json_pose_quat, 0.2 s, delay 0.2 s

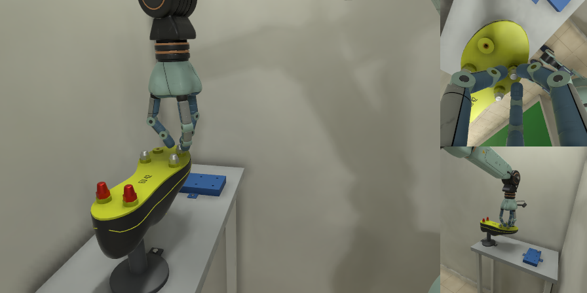R 469 -189 189, 0 0 -100, -100 4 0, 18, tips 0 -18 146, 15 4 146, -12 13 147. Base. Camera 349 329 368, 8 -94 -34, -100 -7 -3
{"arm": {"position": [0.469, -0.189, 0.189], "rotation": [0.001, 0.695, -0.719, 0.001], "gripper": 0.018, "thumb": [0.000, -0.018, 0.146], "index": [0.015, 0.004, 0.146], "middle": [-0.012, 0.013, 0.147]}, "base": [0.000, 0.000, 0.000]}

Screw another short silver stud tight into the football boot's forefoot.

{"arm": {"position": [0.469, -0.189, 0.202], "gripper": 0.021, "thumb": [0.000, -0.019, 0.146], "index": [0.016, 0.008, 0.146], "middle": [-0.016, 0.010, 0.146]}}
